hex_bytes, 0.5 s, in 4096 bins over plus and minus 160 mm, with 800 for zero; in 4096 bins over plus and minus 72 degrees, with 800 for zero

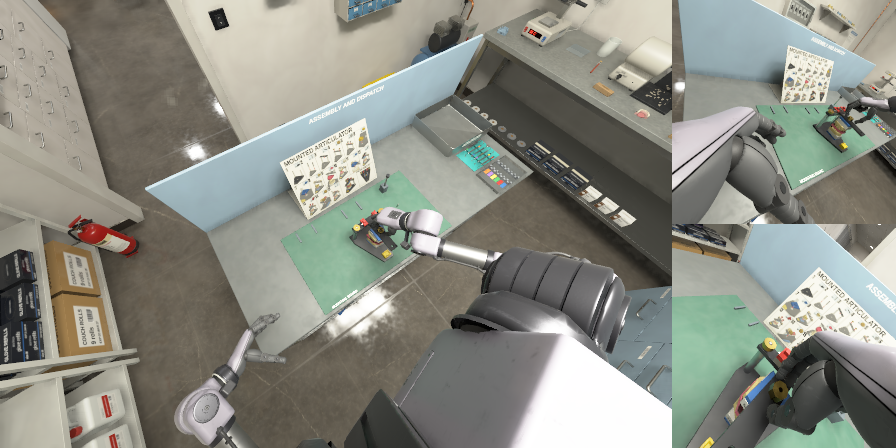R 176 798 332, -2 100 3, -79 -3 62, 33, tips 15 23 124, 23 71 125, 5 71 126, -11 40 66, -27 38 59. L -165 718 -37, 82 55 16, 32 -21 -92, 96, tips 15 12 123, 26 -105 124, 5 -106 125, -16 -106 122, -40 -102 103. Base. Head -48 66. Camera 962, 0 91 41, 100 0 0

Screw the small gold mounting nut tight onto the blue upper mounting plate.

82580E7DB80382B33BA74800800800800800800800800800800800800800800800800800800800800800000800800800800800800800800800800800800800800800800800800800800
